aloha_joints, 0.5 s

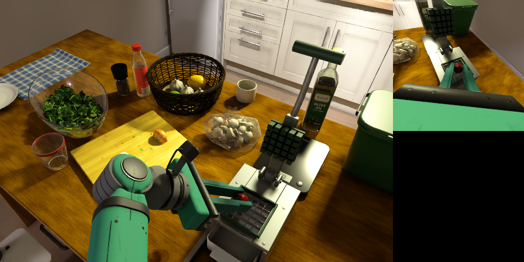R joints 6 90 -96 139 -148 78 86, 385 485 162, 45 66 -60, 83 -56 0, 26. Camera 514 151 695, -43 59 -69, 82 58 -1
[0.100, 1.569, -1.679, 2.424, -2.585, 1.354, 1.496, 0.21]

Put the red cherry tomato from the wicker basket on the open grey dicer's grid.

[0.070, 1.516, -1.750, 2.337, -2.667, 1.302, 1.483, 0.19]
